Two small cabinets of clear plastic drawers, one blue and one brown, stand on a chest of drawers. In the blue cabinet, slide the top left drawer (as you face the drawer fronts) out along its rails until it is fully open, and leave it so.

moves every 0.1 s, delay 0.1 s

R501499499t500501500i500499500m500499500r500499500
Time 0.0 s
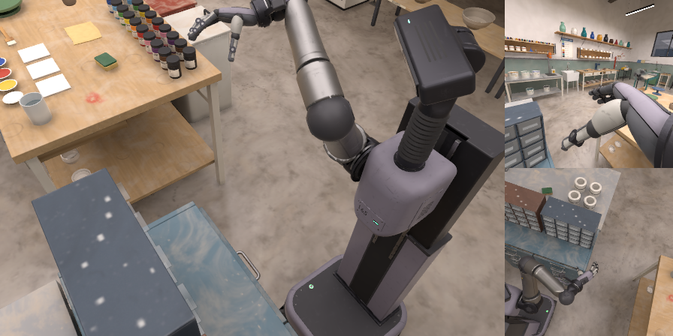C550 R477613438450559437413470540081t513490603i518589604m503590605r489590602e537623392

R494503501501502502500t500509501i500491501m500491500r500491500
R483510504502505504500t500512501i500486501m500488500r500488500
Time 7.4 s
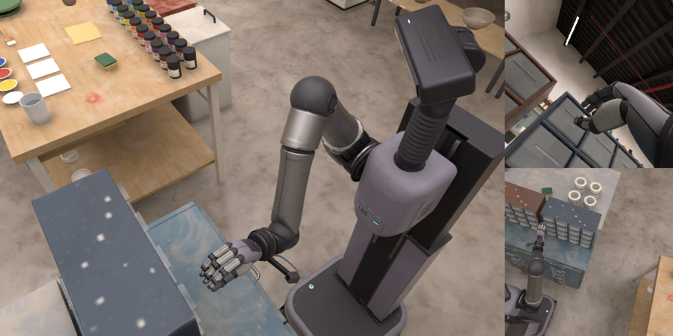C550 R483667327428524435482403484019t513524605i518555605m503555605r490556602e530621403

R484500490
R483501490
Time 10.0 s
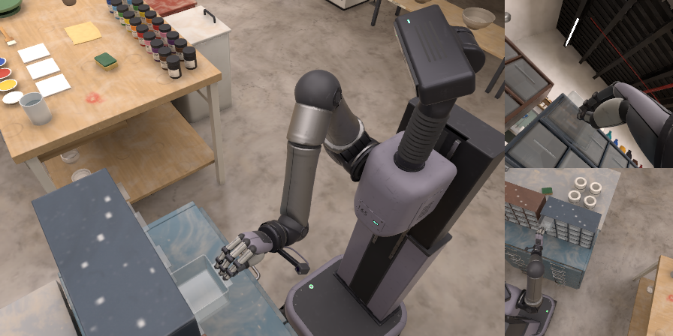C550 R490668333427524435483403484000t513533604i518542604m505543605r489542603e532619405

R524499515
R519499512
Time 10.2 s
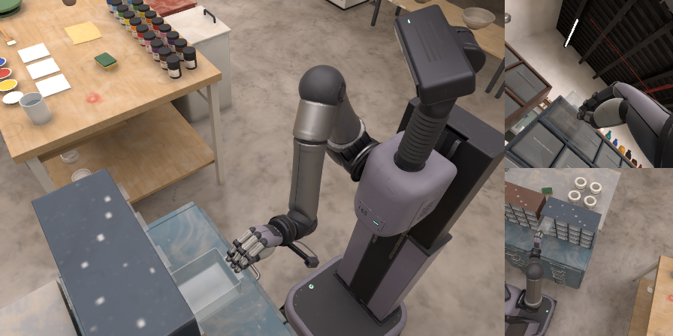C550 R495668337427524435483403484000t513533604i518542604m505543605r489542603e534617407

R514499509
R510499506
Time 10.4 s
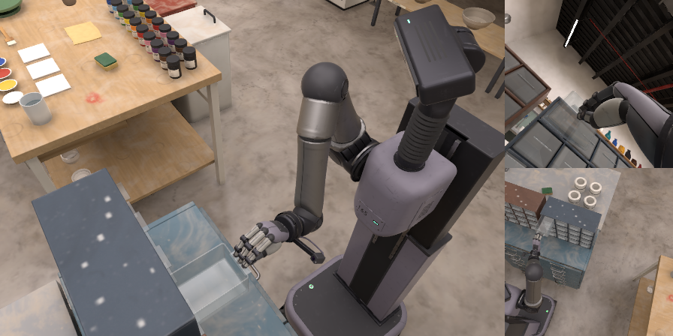C550 R497668339427524435483403484000t513533604i518542604m505543605r489542603e535616408

R506499503
hold
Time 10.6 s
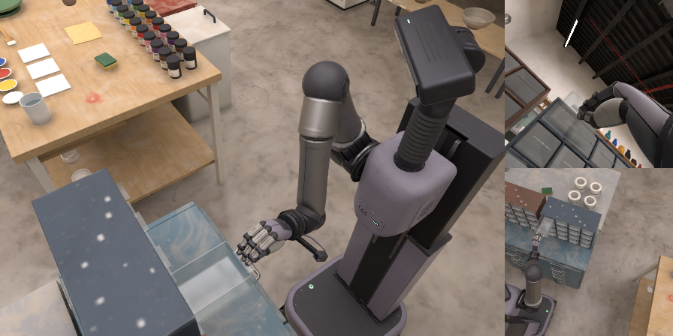C550 R498668340427524435483403484000t513533604i518543604m505543605r489542603e536616409

hold
Rt505533481i499485492m499491495r501493496
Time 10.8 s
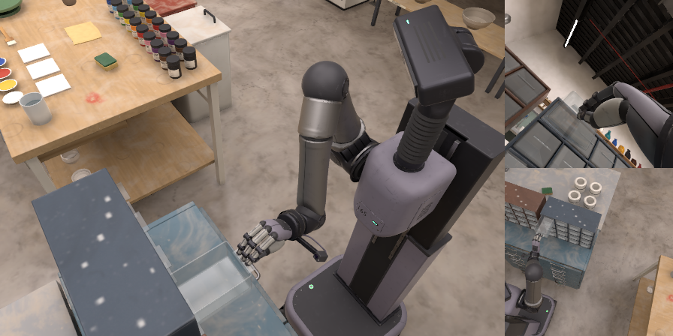C550 R498668340427524435483403484000t513533604i518543604m505543605r489542603e536616409

R504499501t501512496i500495498m500497499r500498499
Rt500499500i500501500m501501500r500501500
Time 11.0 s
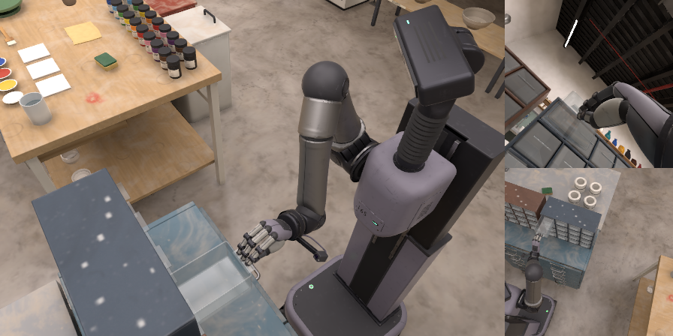C550 R499668340427524435483403484000t513533604i517543604m503543605r489543603e536616409

R505499501t500498500i500502500m502502500r500502500
R510499498t500497500i500503500m501503500r500503500
